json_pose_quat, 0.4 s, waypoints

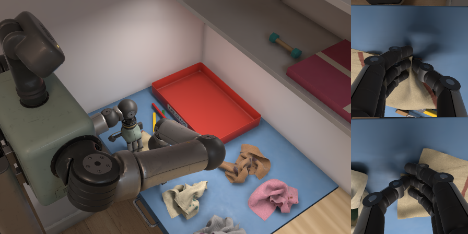R 400 16 19, -1 7 -100, -1 100 7, 0, tips 0 -7 145, 23 2 147, 0 6 148, -23 3 147. L 402 205 19, -1 -3 -100, 10 99 -3, 0, tips 0 12 145, 23 -4 147, 0 -5 148, -23 -7 147. Base. Camera -91 -763 1349, 41 55 -73, 81 -59 1
{"right": {"position": [0.400, 0.016, 0.019], "rotation": [0.004, 0.006, -0.999, -0.037], "gripper": 0.000, "thumb": [0.000, -0.007, 0.145], "index": [0.023, 0.002, 0.147], "middle": [0.000, 0.006, 0.148], "ring": [-0.023, 0.003, 0.147]}, "left": {"position": [0.402, 0.205, 0.019], "rotation": [0.005, -0.052, -0.999, 0.017], "gripper": 0.000, "thumb": [0.000, 0.012, 0.145], "index": [0.023, -0.004, 0.147], "middle": [0.000, -0.005, 0.148], "ring": [-0.023, -0.007, 0.147]}, "base": [0.000, 0.000, 0.000]}

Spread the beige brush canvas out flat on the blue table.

{"right": {"position": [0.400, 0.019, 0.016], "rotation": [0.006, 0.006, -0.999, -0.037], "thumb": [0.000, 0.001, 0.142], "index": [0.023, -0.002, 0.145], "middle": [0.000, -0.002, 0.145], "ring": [-0.023, -0.001, 0.145]}, "left": {"position": [0.401, 0.203, 0.016], "rotation": [0.008, -0.051, -0.999, 0.018], "thumb": [0.000, 0.005, 0.143], "index": [0.023, 0.001, 0.145], "middle": [0.000, 0.002, 0.146], "ring": [-0.023, -0.001, 0.145]}}
